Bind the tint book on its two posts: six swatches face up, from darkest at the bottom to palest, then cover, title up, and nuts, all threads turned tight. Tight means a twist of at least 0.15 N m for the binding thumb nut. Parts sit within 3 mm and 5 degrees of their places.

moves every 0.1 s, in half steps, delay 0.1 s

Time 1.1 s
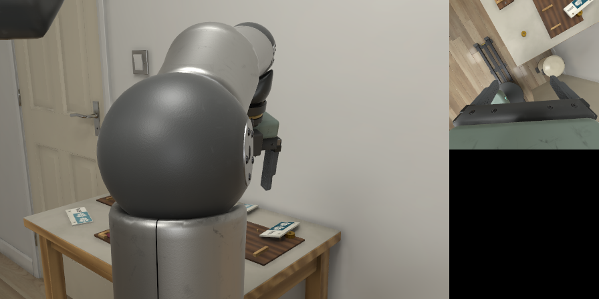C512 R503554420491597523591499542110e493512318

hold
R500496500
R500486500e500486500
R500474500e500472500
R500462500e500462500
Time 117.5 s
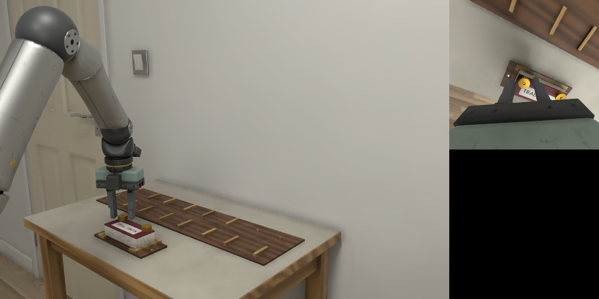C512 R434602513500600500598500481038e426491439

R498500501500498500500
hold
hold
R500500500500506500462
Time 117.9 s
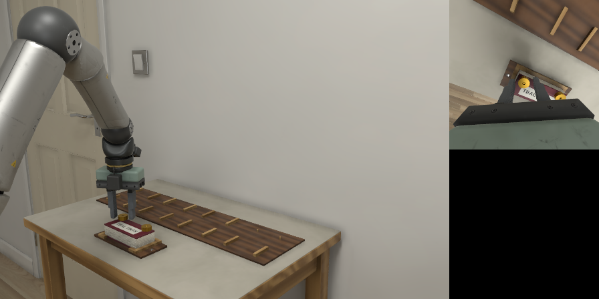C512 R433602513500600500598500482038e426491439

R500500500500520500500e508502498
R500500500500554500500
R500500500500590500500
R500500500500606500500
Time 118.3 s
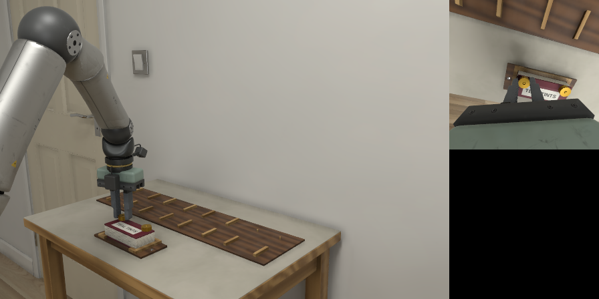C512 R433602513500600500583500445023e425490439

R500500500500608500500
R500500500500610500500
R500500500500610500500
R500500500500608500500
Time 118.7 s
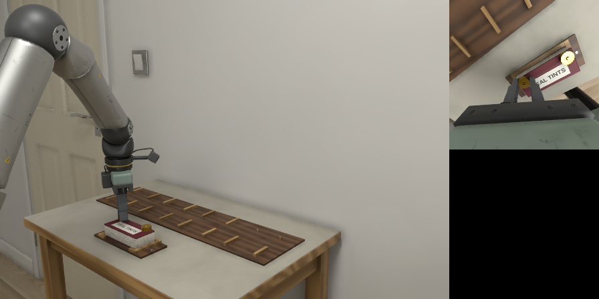C512 R433602513500600500515500401023e419489441

R500500500500608500500
R500500500500610500500
R500500500500610500500
R500500500500608500500
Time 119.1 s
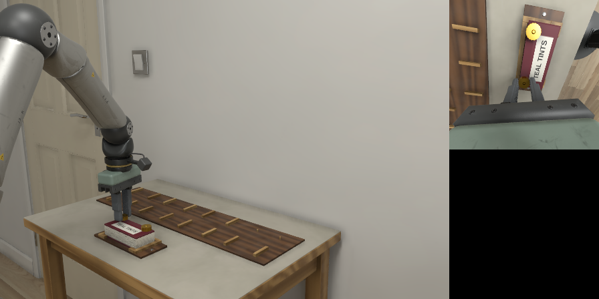C512 R433602513500600500436500423023e414489442

R500500500500608500500
R500500500500610500500
R500502500500610500500
R500502500500608500500
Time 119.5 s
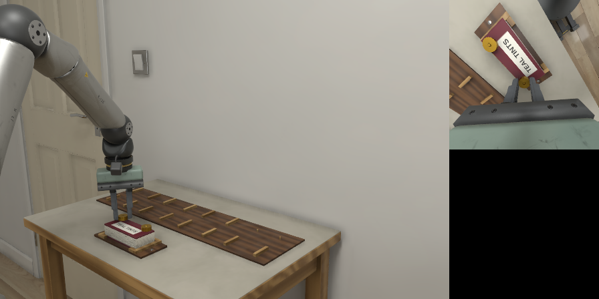C512 R433602513500600500400500495023e409489444

R500502500500608500500
R500502500500610500500e469504510
R500502500500610500500
R500502500500608500500
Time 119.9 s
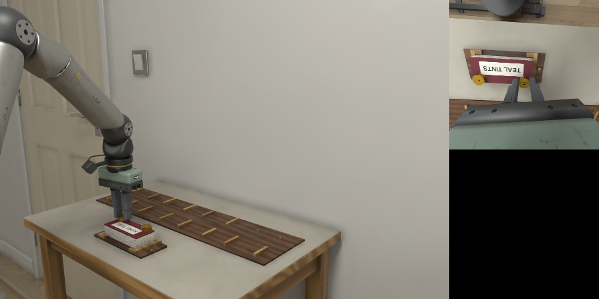C512 R433602513500600500430500571023e403490446

R500502500500608500500
R500502500500610500500
R500502500500610500500
R500502500500608500500
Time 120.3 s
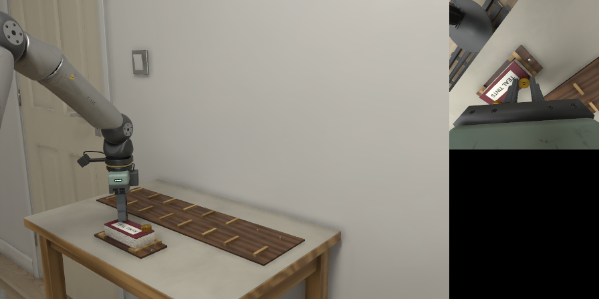C512 R433602513500600500506500600023e397491448

R500502500500608500500e464510512
R500502500500610500500
R500502500500610500500
R500502500500608500500
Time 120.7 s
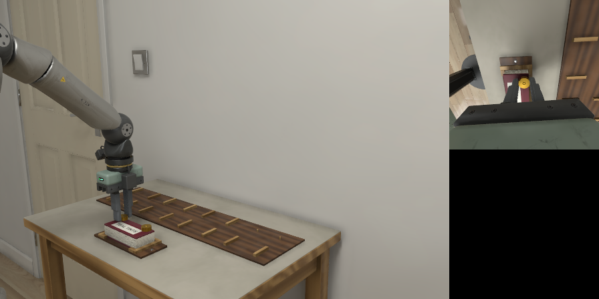C512 R433602513500600500578500563023e390493451

R500502500500608500500
R500502500500608500500e454524519
R500502500500608500500
R500502500497608499500
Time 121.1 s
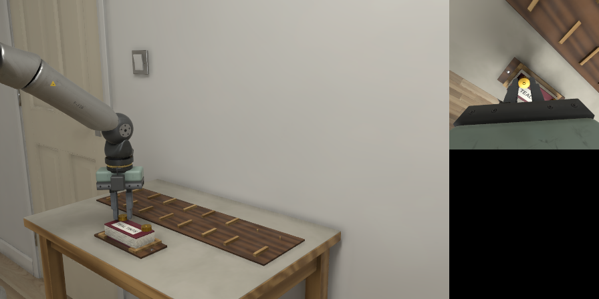C512 R433602513500600501599500485023e381498455

R500502500498602501500
R500502500500564500500
hold
hold
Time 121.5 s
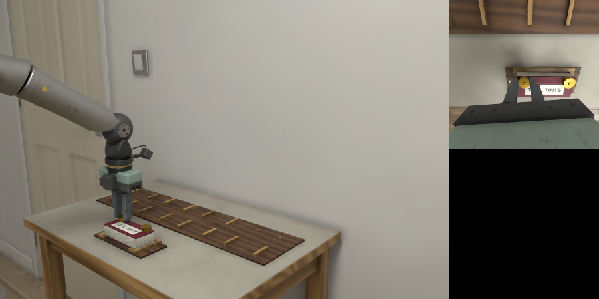C512 R433602513500600500580500440023e376501457

R501502502500500500500
R501502502500500500512
R500502500500494500500
R500502500500482500500
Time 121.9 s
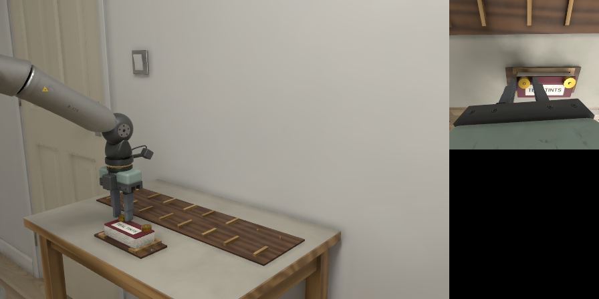C512 R433602513500600500581500441035e376501457

R500500500500448500500
R500500500500414500500
R500498500500398500500
R500498500500396500500e529482487
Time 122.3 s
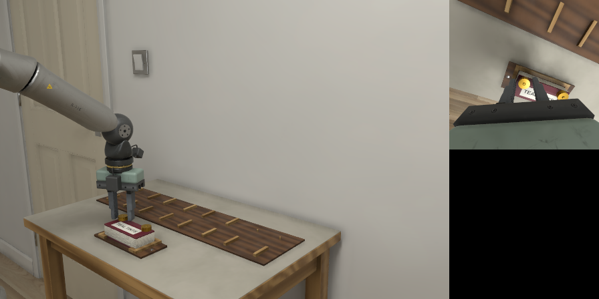C512 R433602513500600500600500494035e382497454

R500500500500396500500
R500500500500396500500
R502500499500396500500
R500500500500398500500
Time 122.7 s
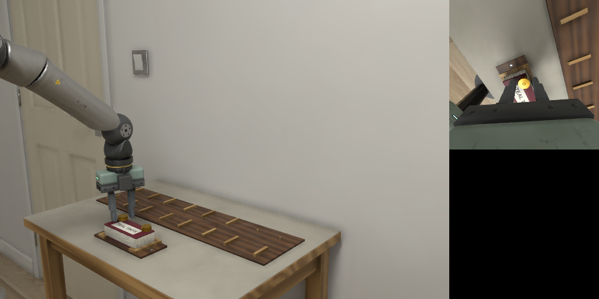C512 R433602513500600500574500568035e389494451

R500500500500398500500
R500498500501396502500
R500500500500396500500
R500500500500396500500
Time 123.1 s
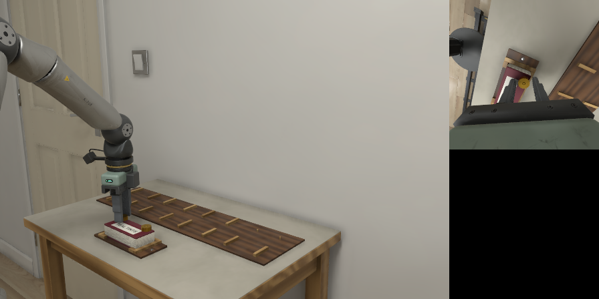C512 R433602513500600500504500600035e396491449

R500500500500396500500
R500500500500398500500e521496493
R500500500500396500500
R500500500500396500500
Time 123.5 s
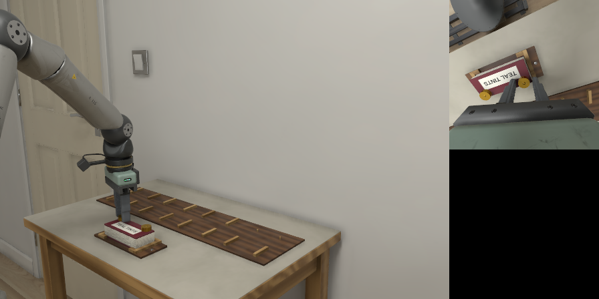C512 R433602513500600500431500572035e402490447

R502500499500396500500
R500500500500396500500
R500500500500398500500
R500500500500396500500
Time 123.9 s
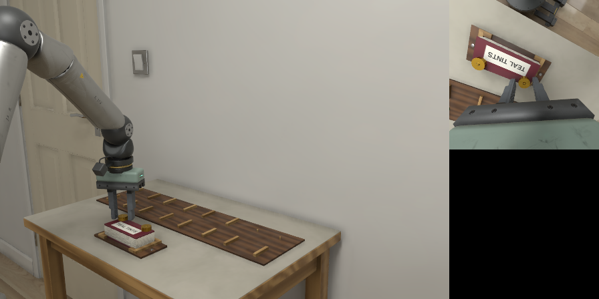C512 R433602513500600500400500501035e408489445

R500500500500396500500
R500500500500396500500
R500500500500396500500
R500500500500398500500e516500497
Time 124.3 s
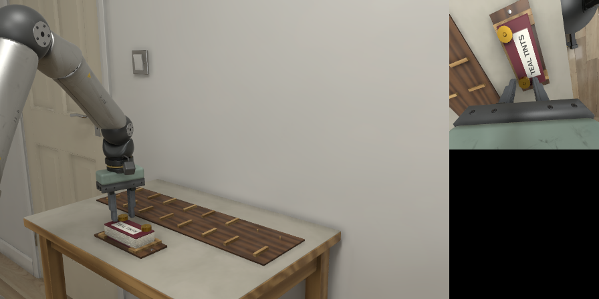C512 R433602513500600500429500429035e414489443

R500500500500396500500
R498500501500396500500
R502500499500396500500
R500500500500396500500
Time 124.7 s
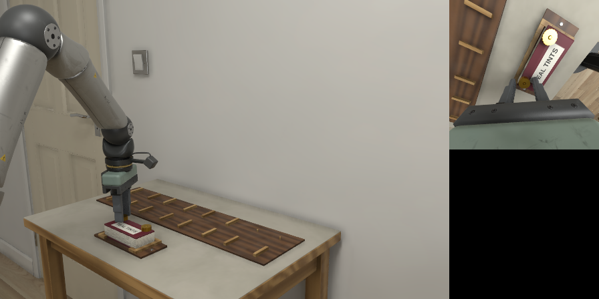C512 R433602513500600500501500400035e418490442

R500500500500396500500
R500500500502396499500
R500500500502396499500
R500500500500404500500
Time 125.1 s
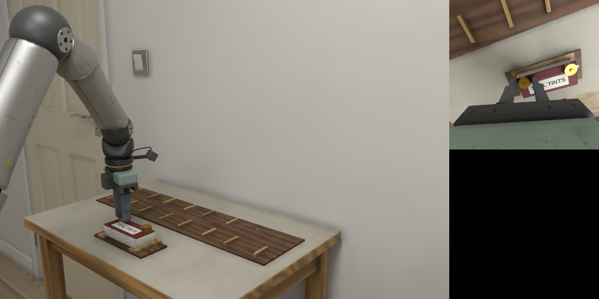C512 R433602513500600501573500431035e424490440

R500500500498442501500
R500500500500480500500
hold
hold
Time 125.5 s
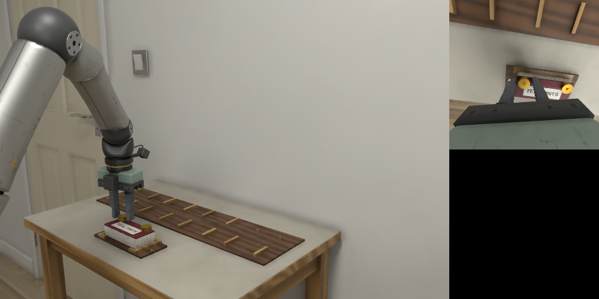C512 R433602513500600500588500453035e426491439

R500500500500508500465
R500500500500520500500
R500500500500554500500
R500500500500590500500
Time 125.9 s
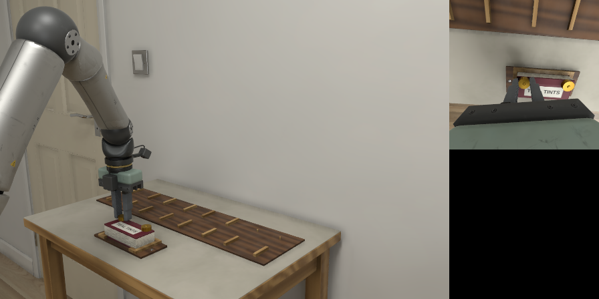C512 R433602513500600500577500436023e425490440

R500500500500606500500
R500500500500608500500e467496509
R500500500500608500500
R498500501500610500500
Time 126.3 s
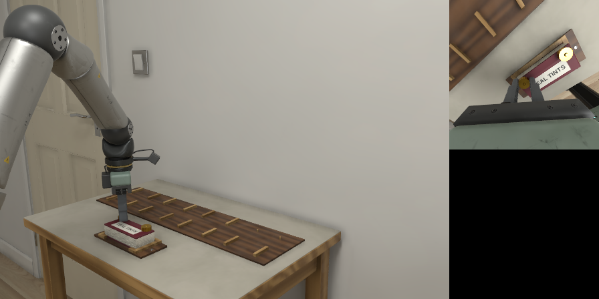C512 R433602513500600500505500400023e418490442

R498500501500610500500
R498500501500608500500
R500500500500608500500
R500500500500608500500
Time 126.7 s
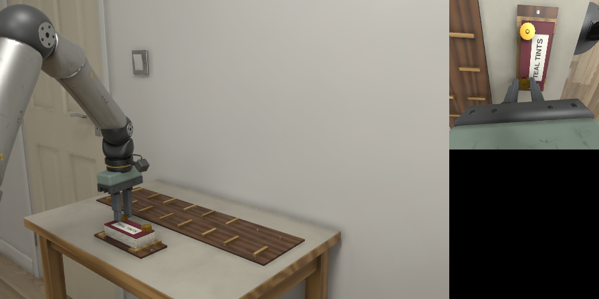C512 R433602513500600500429500429023e413489443

R501500502500608500500
R501500502500610500500
R501502502500610500500e467502511
R501502502502608499500
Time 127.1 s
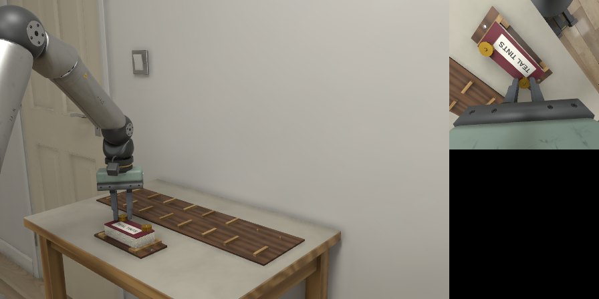C512 R433602513500600500400500505023e407490445

R501502502502608499500
R501502502500610500500
R501502502500610500500
R501502502500608500500
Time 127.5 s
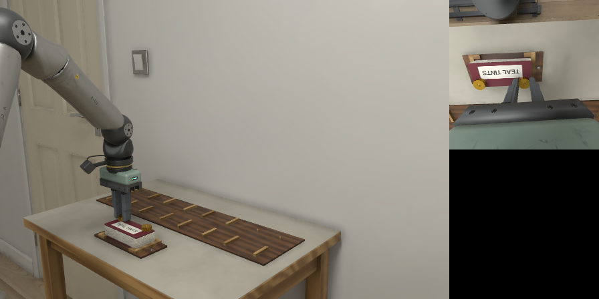C512 R433602513500600500437500578023e401490447

R503502501500608500500
R503502501502610499500
R502502499502610499500
R502502499500610500500e464512512
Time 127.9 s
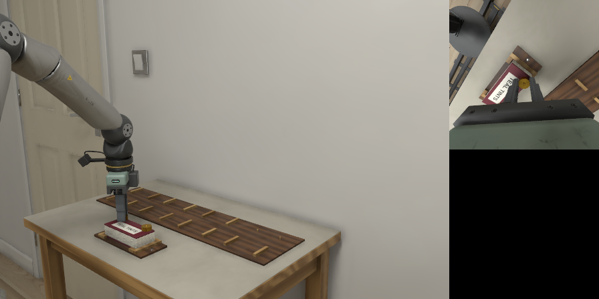C512 R433602513500600500515500599023e395492449

R502502499500610500500
R500502500500608500500
R502502499500608500500
R500502500500608500500
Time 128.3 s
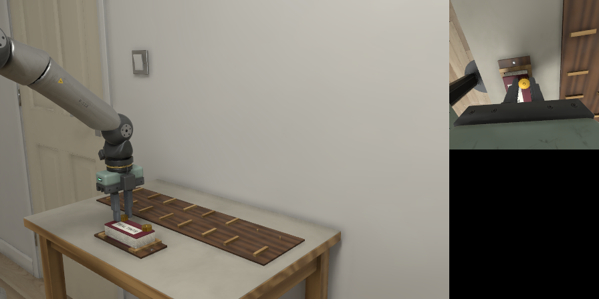C512 R433602513500600501583500555023e388494452

R500502500498610501500
R500502500498610501500
R500502500500608500500e458524519
R500502500500604500500
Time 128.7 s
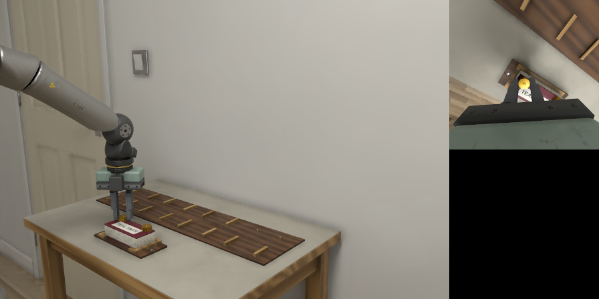C512 R433602513500600500597500475023e379499455

R499502498500582500500
R500502500500558500500e475520512
R499502498498546501500e466530518
R501504497498544501500e441560534
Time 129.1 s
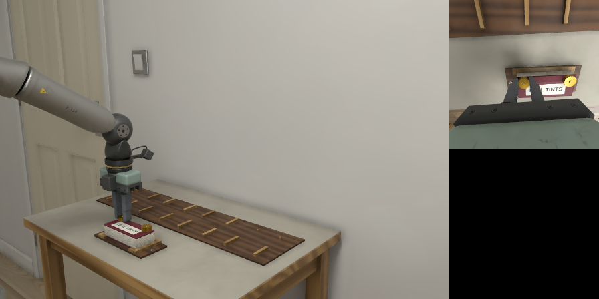C512 R433602513500600500572500431023e372504459

R500504500500540500500e418594547
R499502503500522500500e443574533
hold
hold
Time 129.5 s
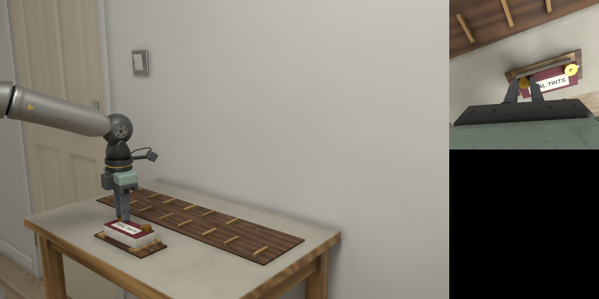C512 R433602513500600500558500419023e361517465

R500502500
R500502500500498500512
R500502500500494500500
R500502500500480500500
R500500500500444500500
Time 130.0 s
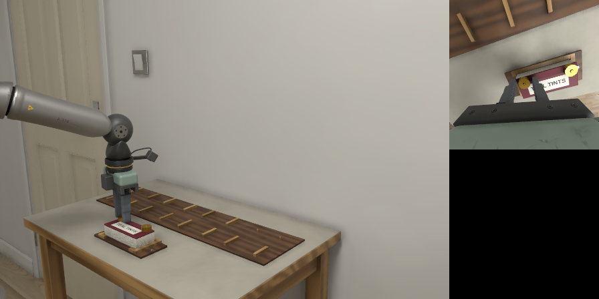C512 R433602513500600500561500421035e362517465

R500500500500410500500
R500500500500396500500e526466486
R500498500500394500500
R500498500500392500500
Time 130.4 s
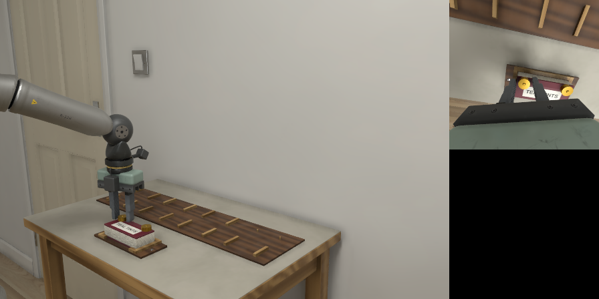C512 R433603513500600500597500476035e368509462

R500500500500392500500e532468483
R500500500500394500500
R500500500500396500500
R502500499501394502500
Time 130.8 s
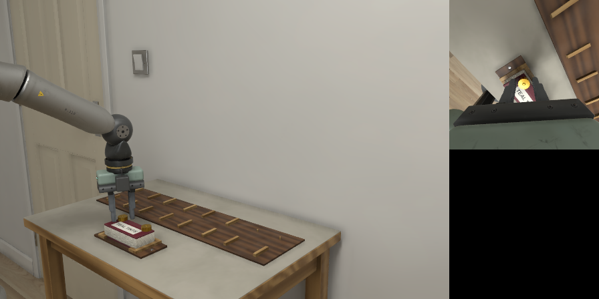C512 R433602513500600500584500555035e375502458

R500500500501394502500e535476486
R500498500500394500500
R498500501500394500500
R500500500500394500500
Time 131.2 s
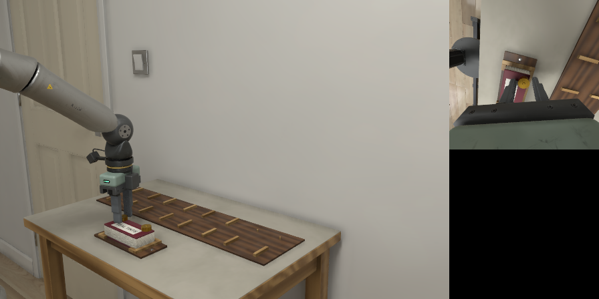C512 R433602513500600500517500599035e383497454

R500500500500394500500
R500500500500396500500e530486488
R502500499500394500500
R500500500500394500500
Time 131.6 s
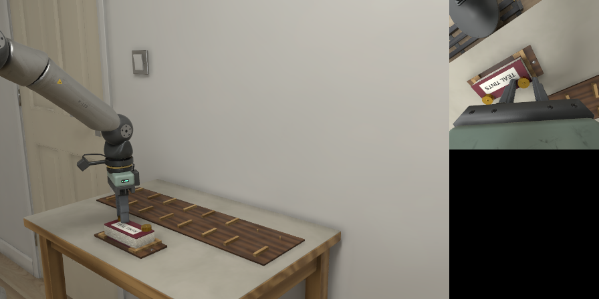C512 R433603513500600500440500580035e391493451

R500498500500394500500
R500500500500394500500e526492490
R500500500500394500500
R500500500500394500500
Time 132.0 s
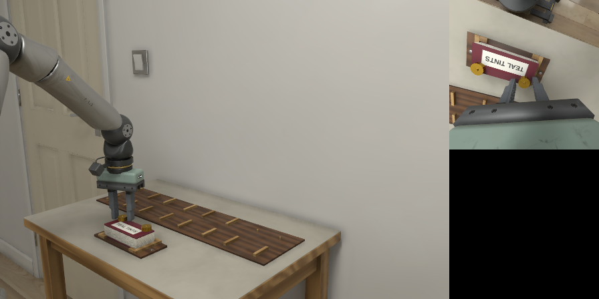C512 R433602513500600500401500512035e397491449

R500500500500394500500
R500500500500394500500
R500500500500394500500e523496492
R500500500500396500500
